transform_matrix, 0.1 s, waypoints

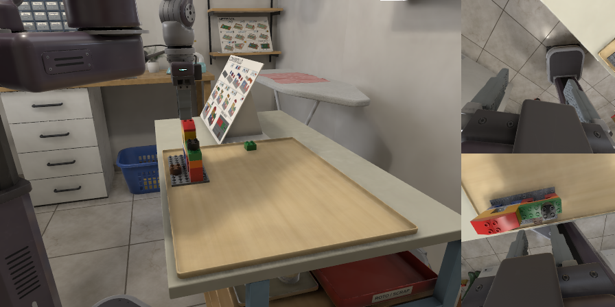R 256 -176 177, 0 0 -100, -71 -70 0, 39. L 411 262 311, -1 0 -100, -27 -96 0, 94. Base. Camera -323 -666 362, 79 49 -37, 52 -85 -2
right matrix: 0.700 -0.714 -0.003 0.256 -0.714 -0.700 -0.001 -0.176 -0.001 0.003 -1.000 0.177; gripper: 0.039
left matrix: 0.962 -0.271 -0.007 0.411 -0.271 -0.963 0.000 0.262 -0.006 0.002 -1.000 0.311; gripper: 0.094
base: 0.000 0.000 0.000

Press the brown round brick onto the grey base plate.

done
